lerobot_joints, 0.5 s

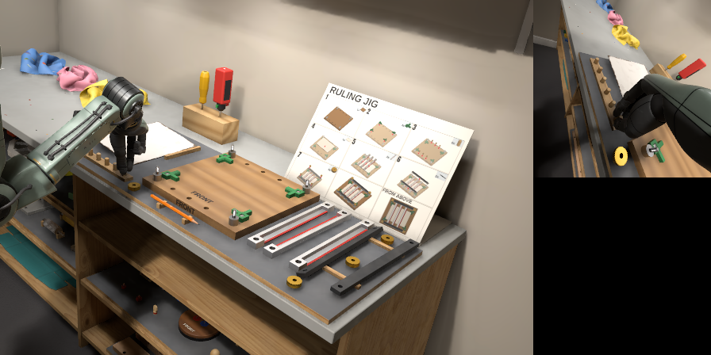R joints 0 -7 129 27 -91 -36, 464 106 809, 4 4 -100, 72 69 5, 1, tips 20 44 148, 31 63 150, 8 64 150, -13 48 74. Torso joints 577. Base. Camera -309 -936 1406, 72 55 -42, 64 -76 12
{"j1.pos": 0.2, "j2.pos": -6.7, "j3.pos": 128.7, "j4.pos": 26.5, "j5.pos": -90.8, "j6.pos": -36.2, "grip.pos": 1, "thumb_x.pos": 19.6, "thumb_y.pos": 43.9, "thumb_z.pos": 147.7, "index_x.pos": 30.7, "index_y.pos": 62.9, "index_z.pos": 149.9, "middle_x.pos": 8.0, "middle_y.pos": 64.2, "middle_z.pos": 149.6, "ring_x.pos": -13.2, "ring_y.pos": 48.2, "ring_z.pos": 74.2, "t1.pos": 577.3, "forward.pos": 0.0, "left.pos": 0.0, "turn_left.pos": 0.0}

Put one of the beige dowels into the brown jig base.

{"j1.pos": 8.1, "j2.pos": 4.9, "j3.pos": 125.3, "j4.pos": 27.3, "j5.pos": -98.7, "j6.pos": -33.3, "grip.pos": 0, "thumb_x.pos": 20.4, "thumb_y.pos": 51.1, "thumb_z.pos": 145.5, "index_x.pos": 29.6, "index_y.pos": 58.4, "index_z.pos": 148.2, "middle_x.pos": 7.7, "middle_y.pos": 60.7, "middle_z.pos": 147.4, "ring_x.pos": -13.2, "ring_y.pos": 49.4, "ring_z.pos": 69.1, "t1.pos": 577.3, "forward.pos": 0.0, "left.pos": 0.0, "turn_left.pos": 0.0}
